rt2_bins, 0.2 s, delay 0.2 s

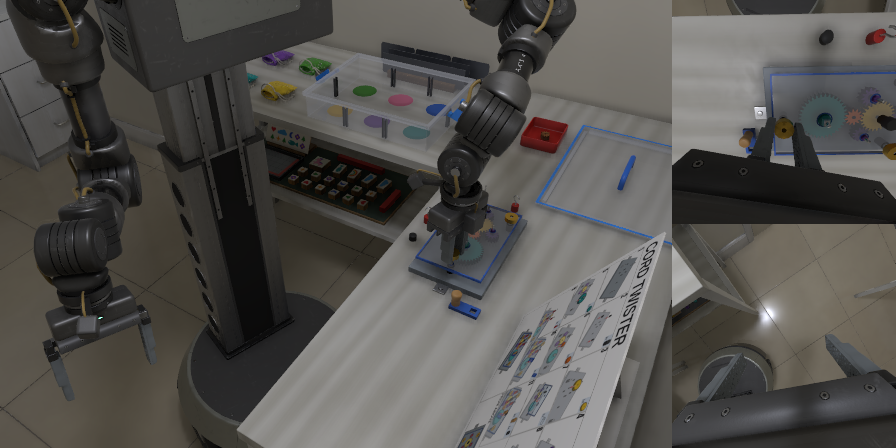R 333 -402 96, 23 -13 -97, -1 -99 13, 110. L 445 199 64, 0 0 -100, -10 99 0, 24. Base. Camera 953 -413 789, -63 44 -64, 60 80 -4

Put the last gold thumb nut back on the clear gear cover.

0 128 128 128 128 128 128 0 128 128 125 128 128 128 255 128 128 128
